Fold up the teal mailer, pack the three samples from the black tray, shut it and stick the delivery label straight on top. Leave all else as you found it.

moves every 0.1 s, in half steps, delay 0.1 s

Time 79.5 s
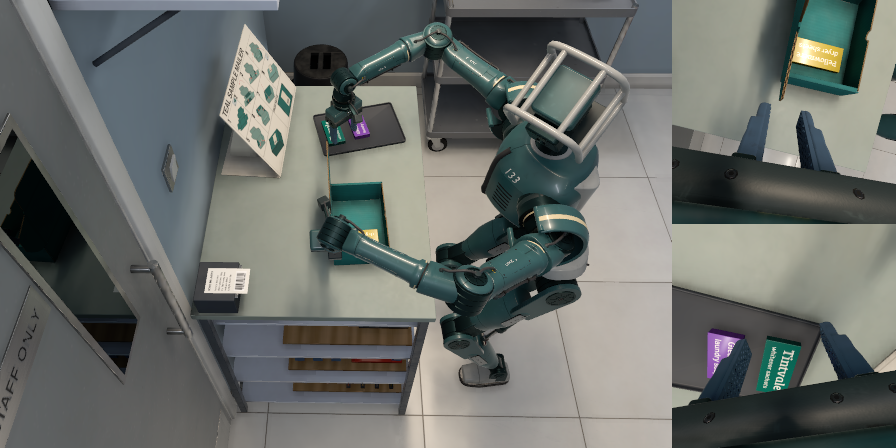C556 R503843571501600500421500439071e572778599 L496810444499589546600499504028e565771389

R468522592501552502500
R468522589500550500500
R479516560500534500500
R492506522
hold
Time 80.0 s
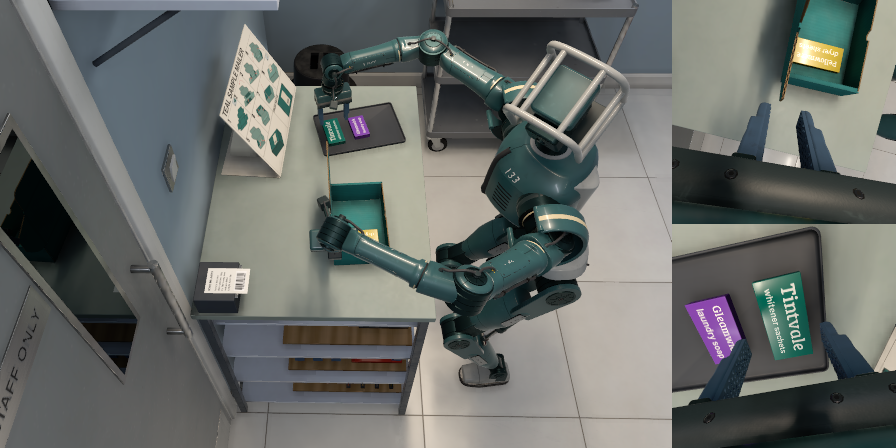C556 R496848592501600499403500475071e570784599 L496810444499589546600499504028e565771389

hold
R500500500501500502500
R500500500
R500510497
R497538492
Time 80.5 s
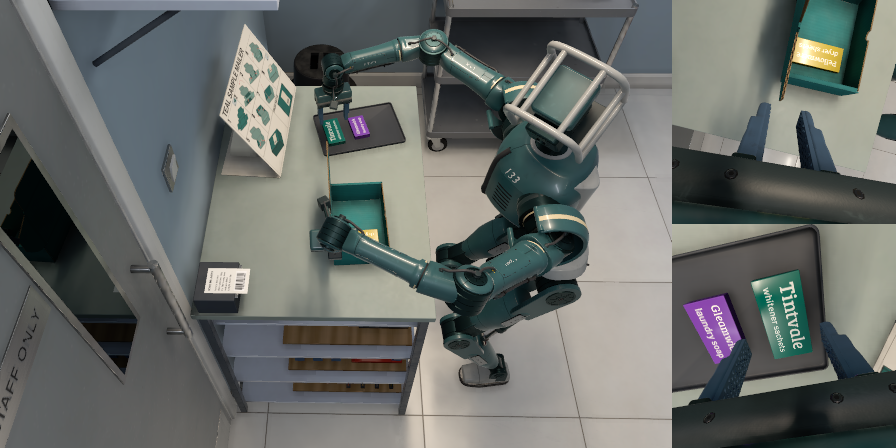C556 R496849592499600500403500475071e570784599 L496810444499589546600499504028e565771389

R495558491500502500500
R498560494
R500544497
R502522499
R500506500
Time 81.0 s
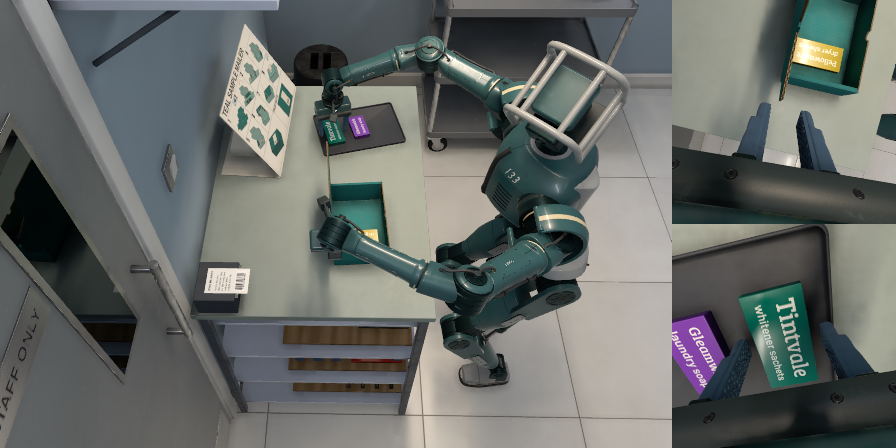C556 R496861591500600500403500476071e569790599 L496810444499589546600499504028e565771389

hold
R500500500500500500476
hold
hold
hold
hold
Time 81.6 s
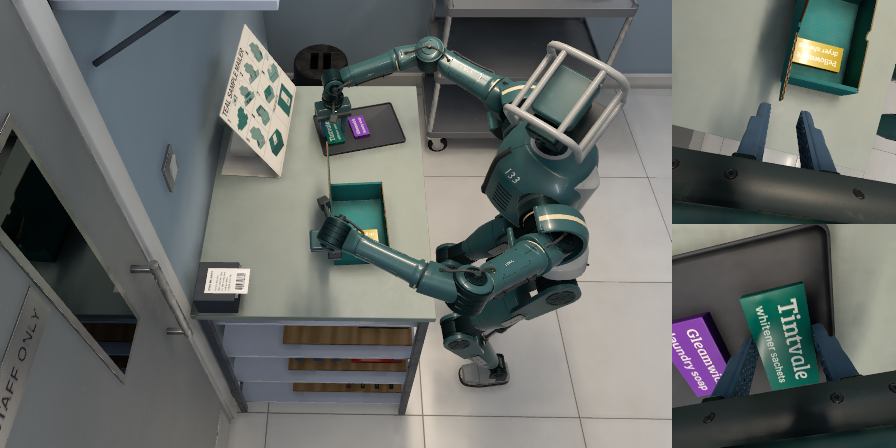C556 R496861591500600500403500476055e569790599 L496810444499589546600499504028e565771389

hold
R500500500500500500492
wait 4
R500462497e502476499
R504430492500496500500
R513430472500476500500
R524452456500458500500
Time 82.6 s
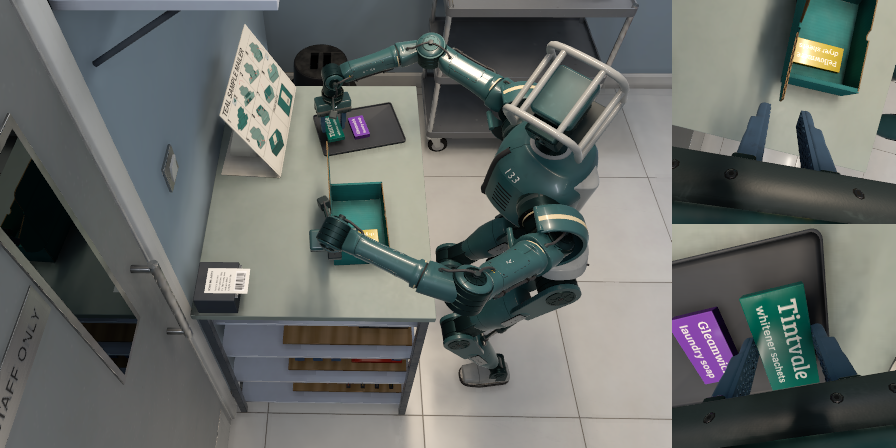C556 R496852589499600500404499473054e570784599 L496810444499589546600499504028e565771389

R528466445500448500500
R531468440499446498500
R531468440500448497500
R531468440502448499500
R530470438500446500500
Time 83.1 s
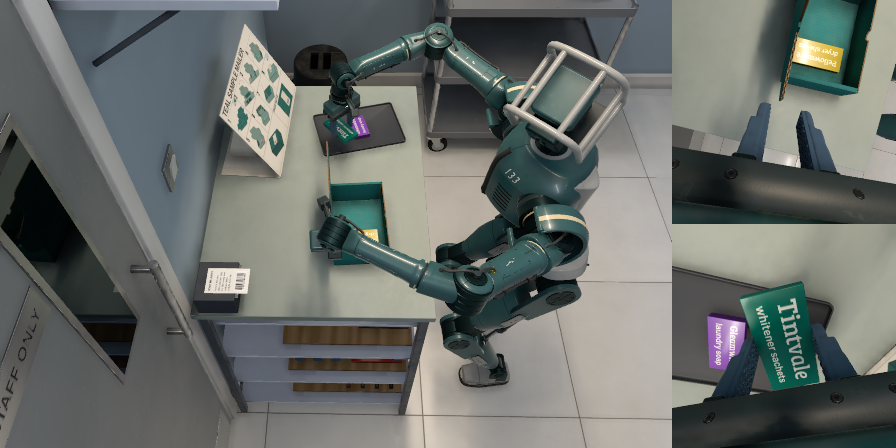C556 R504842574500600500428500431054e574779601 L496810444499589546600499504028e565771389

R529472439499448498500e501482494
R525476437499448498500e496480488
R522480431500450500500
R520482418500460500500
R516484404500470500500
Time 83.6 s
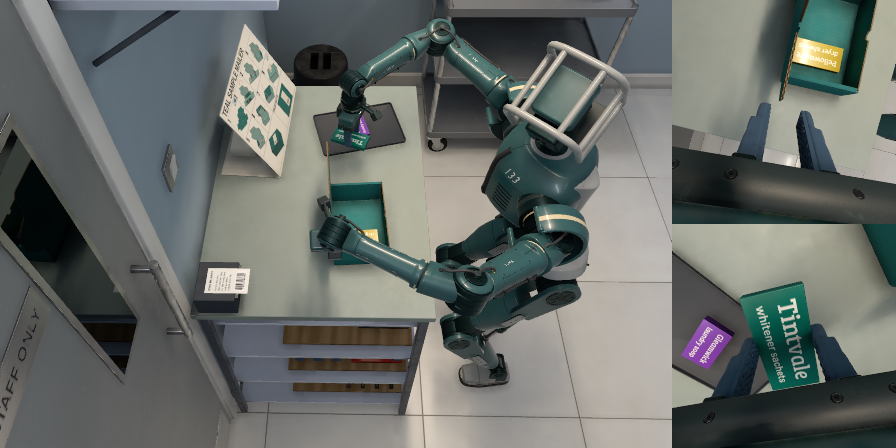C556 R511836556500600500468500405054e572774598 L496810444499589546600499504028e565771389

R511492397500478500500
R507500395499480498500e463488443
R504502395499482498500
R501502392498482501500
R504502392498482501500
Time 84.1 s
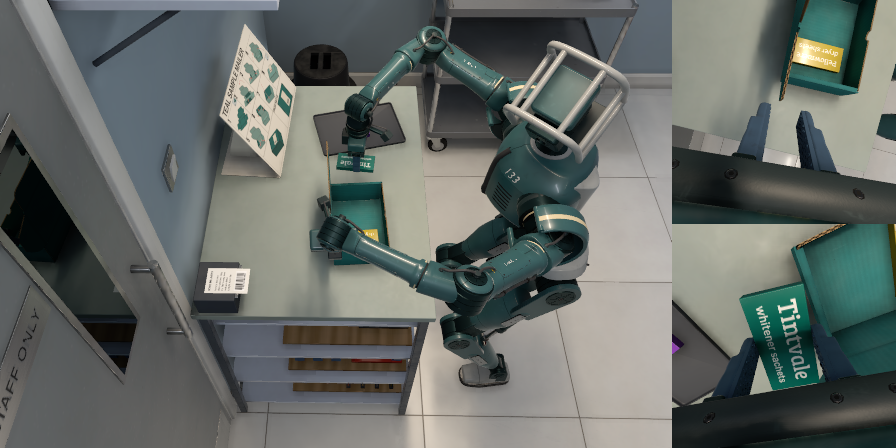C556 R514834528500600501488501401054e562772581 L496810444499589546600499504028e565771389

R502504396500482500500
R501518408500482500500
R499538422498484501500e476516437
R497560454e483524462
R495578484
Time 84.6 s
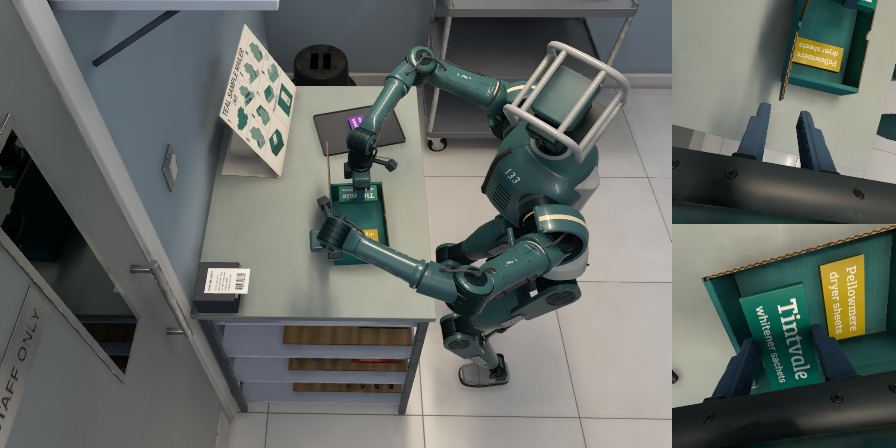C556 R514840503500600500504500400054e554776564 L496810444499589546600499504028e565771389

R494580499
R496574501
R497560500
R500548500500500500500
R501528502
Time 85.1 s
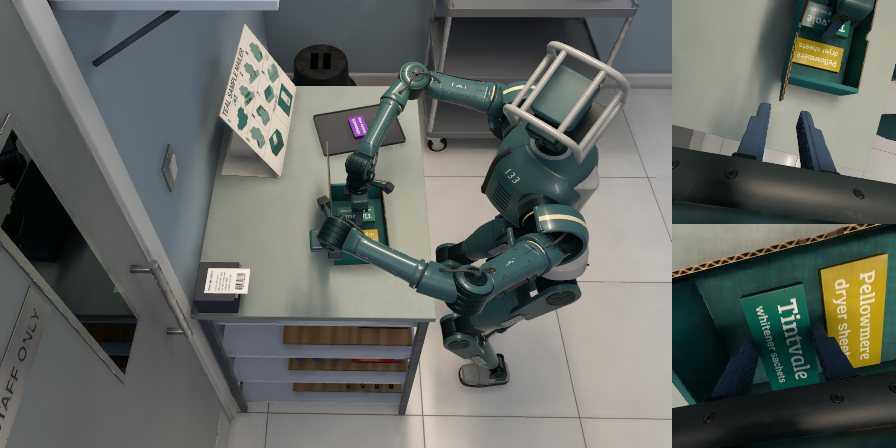C556 R513860502500600500504500400054e552786563 L496810444499589546600499504028e565771389

hold
hold
R500502500500500500510
R500502500500500500508
hold
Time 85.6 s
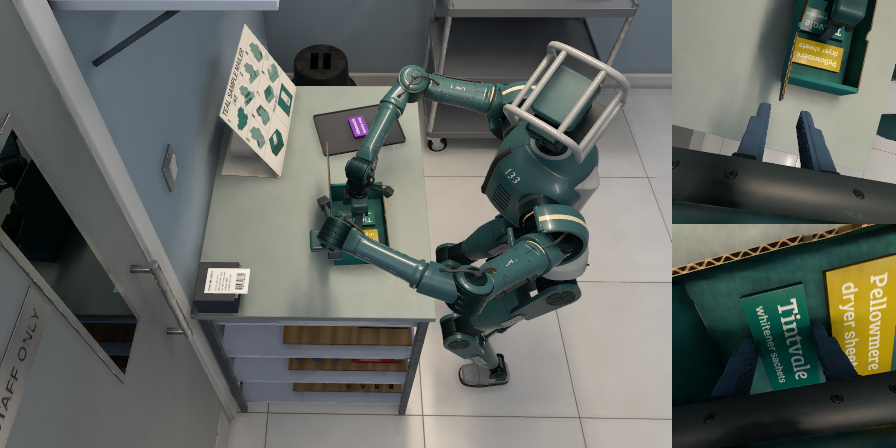C556 R513862502500600500504500400059e552786563 L496810444499589546600499504028e565771389

hold
R500488500
R500468500
R500452500
R500448500
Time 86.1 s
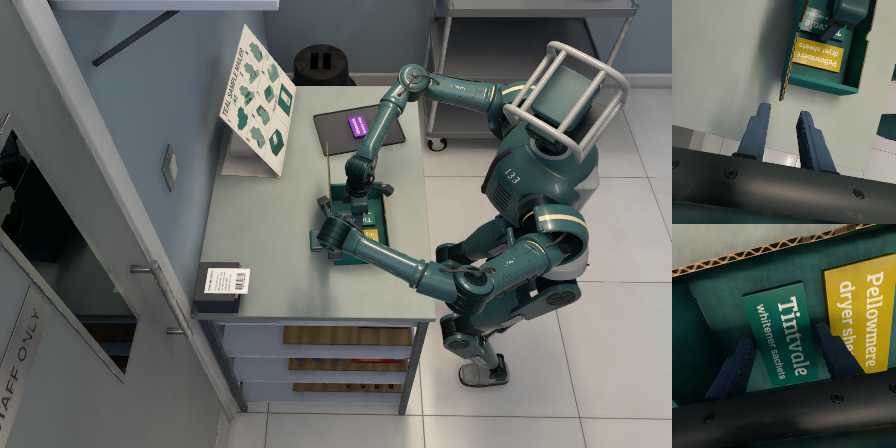C556 R513858502500600500504500400062e552783563 L496810444499589546600499504028e565771389

R502436503e509462505
R507416509500502500500
R513422536500510500500
R515456574500520500500
R514484601500528500500
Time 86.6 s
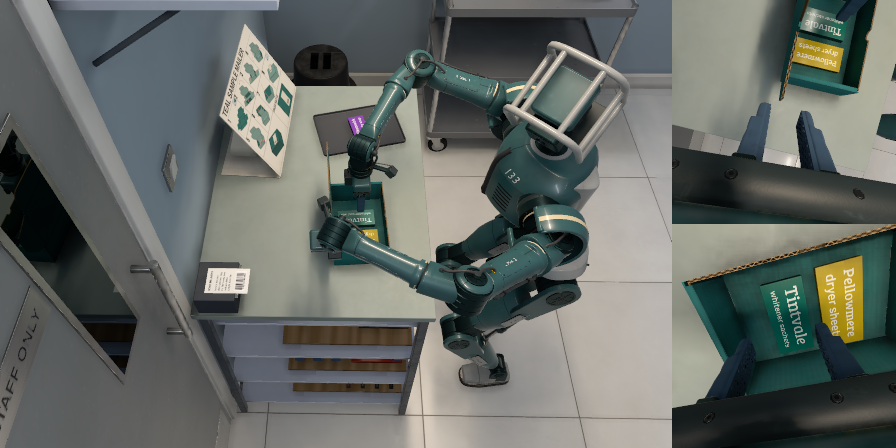C556 R515839508500600500499500400062e557774572 L496810444499589546600499504028e565771389

R514492611502532499500
R513494607502530499500e545490579
R513496607502530499500e549494576
R510500607500534500500e550502570
R507506609500542500500e550510567
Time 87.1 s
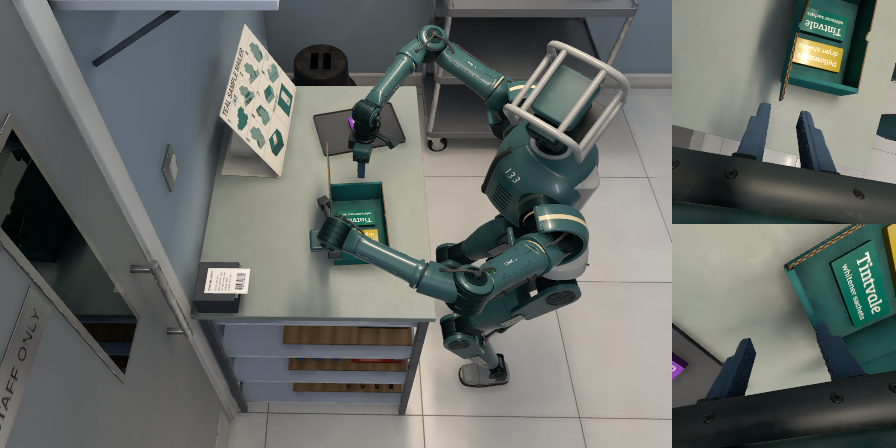C556 R519838537500600500470500404062e570773594 L496810444499589546600499504028e565771389

R503512607502546499503e549510558
R499518608502552499500
R496522605500554500500
R496524608500554500500
R495524606500554500500
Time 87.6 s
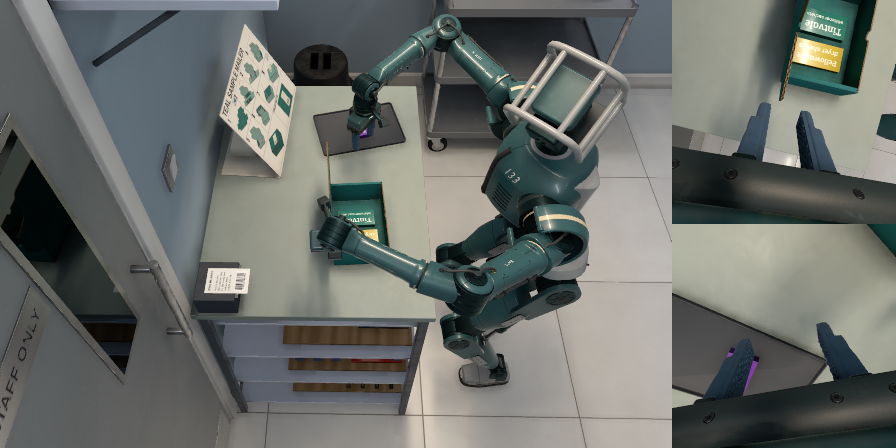C556 R519841563500600500434500425065e580776606 L496810444499589546600499504028e565771389

R496526605502554499500e530514525
R496526605502554499504e530512522
R495524606500554500500e526516520
R496520582500542500500
R499510541501520502500
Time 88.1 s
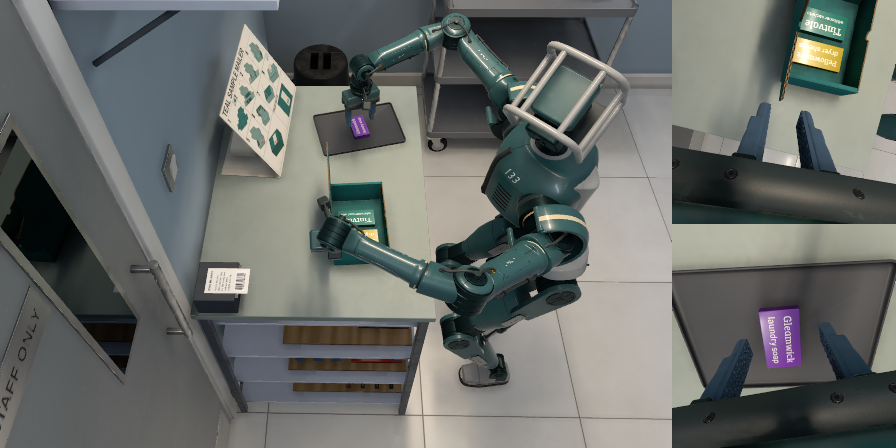C556 R518849594500600499404500471069e589782614 L496810444499589546600499504028e565771389

hold
hold
R499500498500500500500
hold
hold
hold
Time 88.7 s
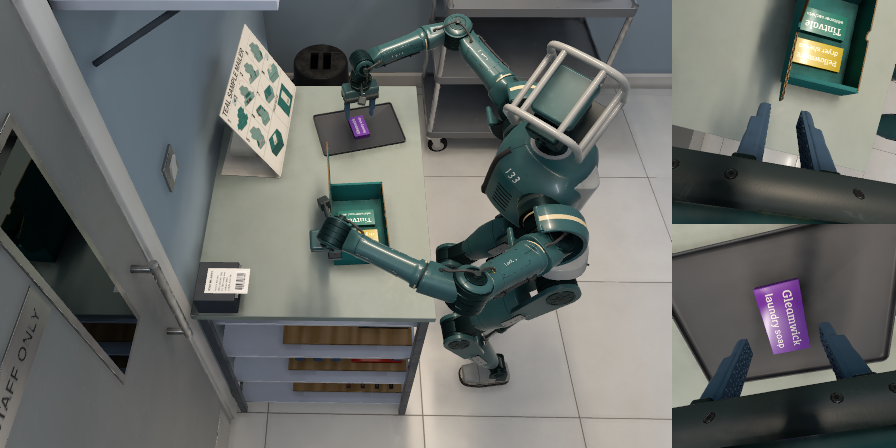C556 R518849597500600500403500475069e589782615 L496810444499589546600499504028e565771389

R499528493
R499556488500502500500
R499564493
R500550497
R500528500
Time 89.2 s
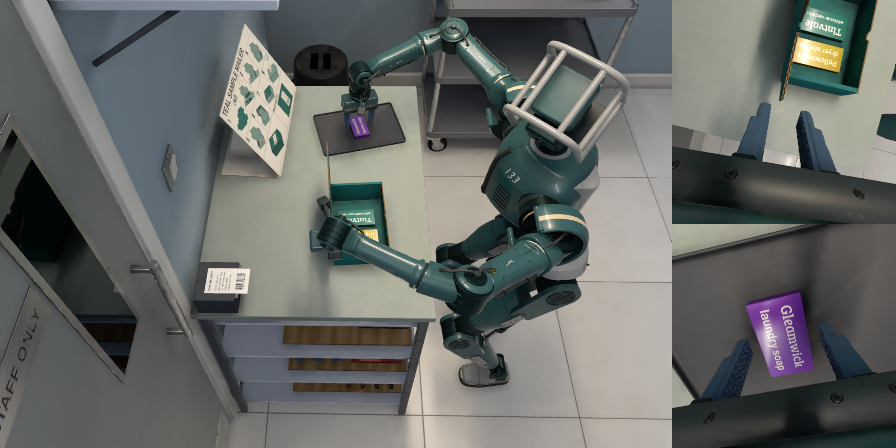C556 R517860595500600500403500476069e588785614 L496810444499589546600499504028e565771389

R500510500
hold
R500500500500500500475
hold
hold
hold
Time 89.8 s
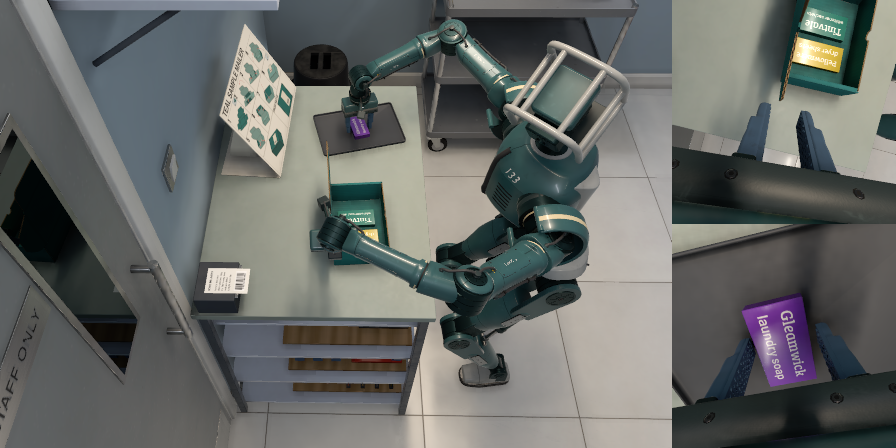C556 R517862595500600500403500476054e587786614 L496810444499589546600499504028e565771389

hold
hold
R500500500500500500492
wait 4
R500462497
R501428489500494500500
R501430466500476500500e501470494
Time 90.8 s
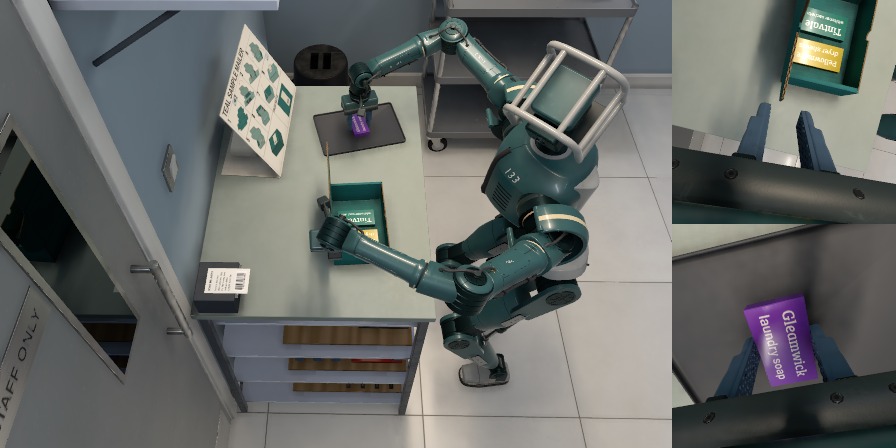C556 R517857595499600500403499476051e587786614 L496810444499589546600499504028e565771389

R502452445500456500500
R502462435502446499500
R502464432500446500500
R504466428500444500500
R503468429500446500500
